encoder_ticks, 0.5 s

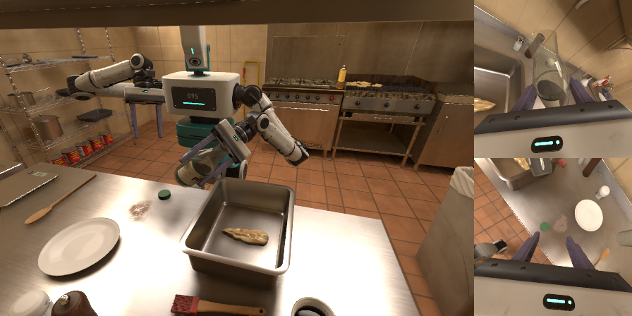R joints 102 37 -67 131 -91 96 -133, 388 -72 224, 45 22 -86, 69 -70 18, 70. L joints 26 44 -7 126 -122 62 58, 552 181 211, 78 -53 -33, -13 -65 75, 71. Torso joints 372. Camera 1013 435 536, -84 -24 -49, -27 96 -1
3204,2472,1290,3538,1010,3136,535,70,2343,2547,1964,3485,663,2749,2706,71,372

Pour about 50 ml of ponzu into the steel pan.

3232,2506,1337,3576,1031,3141,522,70,2307,2528,1993,3480,685,2716,2725,61,372
